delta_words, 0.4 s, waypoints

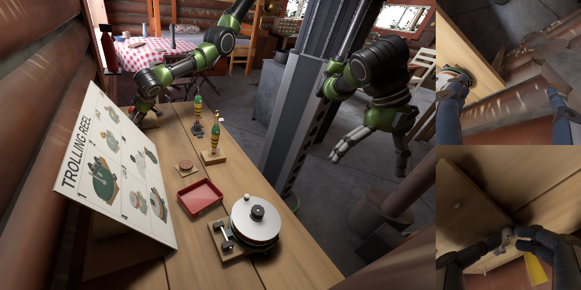R -318 460 725, -46 88 -11, -10 -18 -98, 18, tips 0 -18 129, 12 17 130, -12 17 130. L 387 284 354, -8 96 -26, 96 1 -26, 126, tips 0 75 145, 12 -74 147, -12 -74 147. Base. Camera 1318, 5 59 81, 100 -9 0

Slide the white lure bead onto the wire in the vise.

R down 2 tipaway 0 close 9t500505500i500495500m500496500 L right 0 tipaway 0 B500500500
